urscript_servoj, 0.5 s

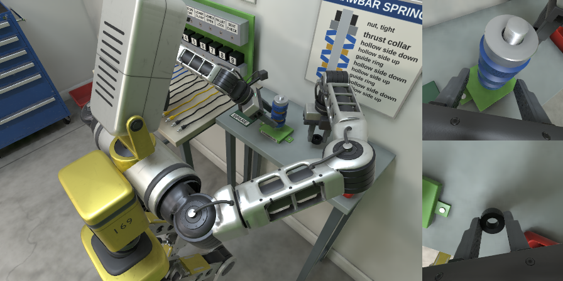R joints 108 31 -108 73 -73 86 1, 540 -191 44, 0 0 -100, 63 -78 0, 33. L joints 108 26 -104 109 66 -47 -124, 492 -41 73, 53 -47 -70, -67 -74 0, 66. Torso joints 286. Base. Camera -76 -443 676, 42 55 -72, 75 -66 -7
servoj([1.8772, 0.5396, -1.8769, 1.2772, -1.2802, 1.5083, 0.0108]) # right
rq_move(179) # right
servoj([1.8883, 0.4472, -1.8233, 1.9075, 1.1554, -0.8196, -2.1570]) # left
rq_move(102) # left
set_torso([0.286])
set_base([0.000, 0.000, 0.0000])

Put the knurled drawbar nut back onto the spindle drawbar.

servoj([2.0502, 0.4459, -1.8017, 1.0704, -1.1852, 1.7650, -0.4243]) # right
rq_move(201) # right
servoj([2.0722, 0.6759, -1.7680, 2.2357, 1.2562, -0.9762, -2.0330]) # left
set_base([0.000, 0.000, 0.0004])
